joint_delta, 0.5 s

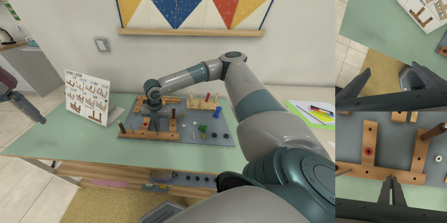R joints 96 40 -104 122 -91 79 -66, 500 -169 81, 0 1 -100, -54 -84 -1, 7. L joints 108 49 -96 92 102 -97 43, 632 336 252, 0 0 -100, 0 -100 0, 128. Torso joints 659. Base. Head -28 43. Camera 126 -38 589, 64 -34 -69, -47 -88 0

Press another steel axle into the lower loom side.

R495498499497496500499493 L500499500498500500499500 B500500500
